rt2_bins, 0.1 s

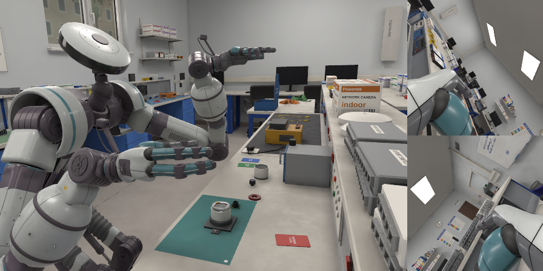R 666 -365 291, 85 52 9, 51 -85 9, 119, tips 21 -14 152, 30 130 154, 6 130 155. L 709 251 508, 95 -31 9, -31 -95 -4, 83, tips 21 14 152, 22 -125 154, 8 -54 94. Base. Camera 877 -919 458, -32 92 -22, 94 33 -2

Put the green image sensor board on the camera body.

0 128 126 128 123 133 128 0 128 128 128 128 128 128 128 128 128 128 125 124 134 132 128 88 128 125 129 128 130 128 128 128 128 128 128 128
